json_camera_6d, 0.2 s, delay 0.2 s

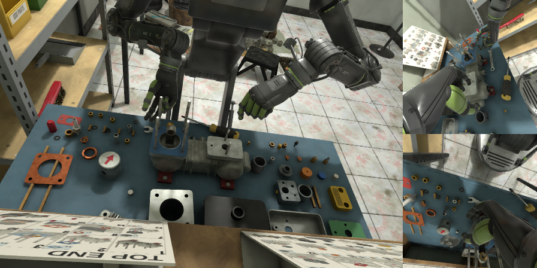R -159 -65 773, -38 82 -42, 4 47 88, 40, tips 15 21 125, 24 75 126, 6 76 125, -10 40 66, -21 39 59. L 145 -54 729, -18 65 74, 94 -11 33, 39, tips 15 -10 124, 15 -84 125, 7 -43 74, -10 -40 66, -21 -39 60. Base. Camera 662, 18 -65 -74
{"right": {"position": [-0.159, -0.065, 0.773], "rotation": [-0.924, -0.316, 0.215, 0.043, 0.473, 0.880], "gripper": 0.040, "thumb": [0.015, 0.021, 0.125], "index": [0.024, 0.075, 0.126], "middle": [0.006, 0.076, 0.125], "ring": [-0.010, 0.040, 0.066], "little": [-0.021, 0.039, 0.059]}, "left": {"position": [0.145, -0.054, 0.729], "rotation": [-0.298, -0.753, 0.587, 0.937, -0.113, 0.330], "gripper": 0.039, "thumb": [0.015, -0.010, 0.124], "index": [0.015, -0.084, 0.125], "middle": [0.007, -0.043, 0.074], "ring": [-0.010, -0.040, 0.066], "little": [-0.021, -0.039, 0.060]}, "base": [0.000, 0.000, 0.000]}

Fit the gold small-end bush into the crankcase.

{"right": {"position": [-0.158, -0.065, 0.773], "rotation": [-0.924, -0.316, 0.216, 0.044, 0.473, 0.880], "gripper": 0.008, "thumb": [0.017, 0.044, 0.119], "index": [0.022, 0.059, 0.123], "middle": [0.006, 0.060, 0.123], "ring": [-0.010, 0.040, 0.065], "little": [-0.021, 0.039, 0.058]}, "left": {"position": [0.145, -0.054, 0.729], "rotation": [-0.296, -0.753, 0.588, 0.938, -0.113, 0.328], "gripper": 0.039, "thumb": [0.015, -0.009, 0.125], "index": [0.015, -0.084, 0.125], "middle": [0.007, -0.043, 0.074], "ring": [-0.010, -0.040, 0.065], "little": [-0.021, -0.039, 0.060]}, "base": [0.000, 0.000, 0.000]}
